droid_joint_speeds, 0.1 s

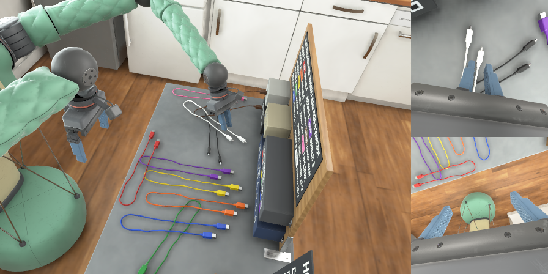R joints 119 48 -93 118 -65 97 -110, 619 -168 309, 0 0 -100, 0 -100 0, 110. L joints 107 46 -116 94 94 -53 16, 916 249 57, 35 -21 -91, -53 -85 -1, 19. Torso joints 451. Camera 968 -635 902, -10 68 -72, 97 23 8

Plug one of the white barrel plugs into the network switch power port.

[0.00, 0.00, 0.00, 0.00, 0.00, 0.00, 0.00, 0.00, -0.13, -0.08, 0.01, -0.10, -0.06, 0.08, 0.00, 0.83, 0.000]
